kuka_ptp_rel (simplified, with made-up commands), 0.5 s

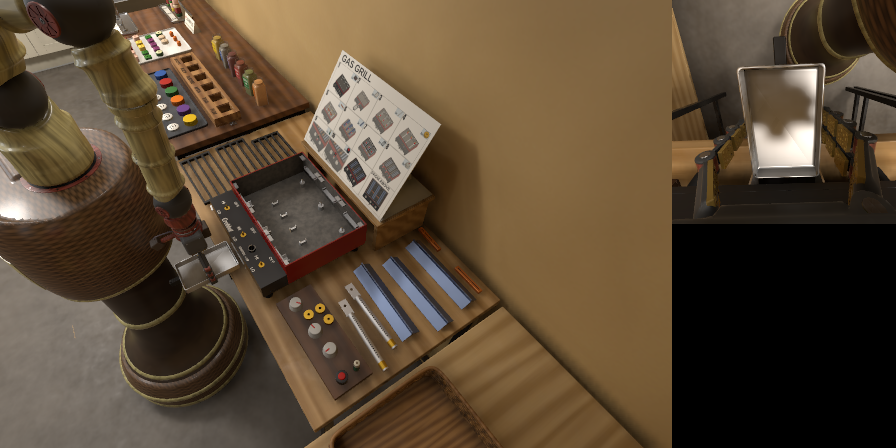R joints 66 21 57 107 1 -6 -53, 162 -292 29, 0 -1 -100, 24 97 -1, 99. Torso joints 398. Base. Camera 2 -963 946, 45 43 -78, 69 -72 0

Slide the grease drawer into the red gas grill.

PTP_REL {A1 -3.37, A2 1.07, A3 -0.66, A4 -1.85, A5 1.25, A6 1.45, A7 2.12}
GRIP(88.0)
